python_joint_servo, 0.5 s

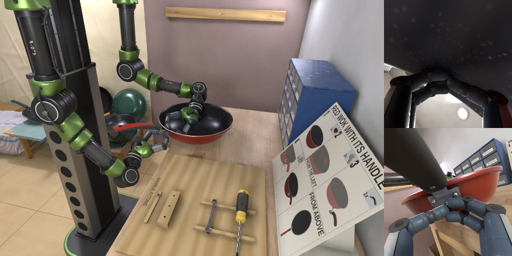R joints -17 -9 50 115 -101 -52, 315 33 928, 57 75 34, 82 -52 -24, 0, tips 0 -8 129, 12 8 131, -12 2 128. L joints 3 -10 94 -123 84 8, 320 35 943, -56 -77 -31, 79 -38 -48, 0, tips 0 7 128, 12 -8 131, -12 -2 128. Torso joints 753. Base. Camera 699 -742 1439, -29 82 -49, 94 34 2
right.servo_j([-0.301, -0.159, 0.867, 2.003, -1.770, -0.901])
right.gripper.move(0.000)
right.move_thumb(0.000, -0.008, 0.129)
right.move_index(0.012, 0.008, 0.131)
right.move_middle(-0.012, 0.002, 0.128)
left.servo_j([0.044, -0.175, 1.640, -2.139, 1.468, 0.146])
left.gripper.move(0.000)
left.move_thumb(0.000, 0.007, 0.128)
left.move_index(0.012, -0.008, 0.131)
left.move_middle(-0.012, -0.002, 0.128)
torso.move(0.753)
base.move(0.000, 0.000, 0.000)

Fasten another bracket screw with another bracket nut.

right.servo_j([-0.303, -0.159, 0.869, 2.005, -1.768, -0.900])
right.move_thumb(0.000, -0.001, 0.125)
right.move_index(0.012, -0.001, 0.125)
right.move_middle(-0.012, 0.001, 0.127)
left.servo_j([0.080, -0.082, 1.397, -1.681, 1.667, -0.665])
left.move_thumb(0.000, 0.001, 0.124)
left.move_index(0.012, 0.001, 0.126)
left.move_middle(-0.012, -0.002, 0.127)
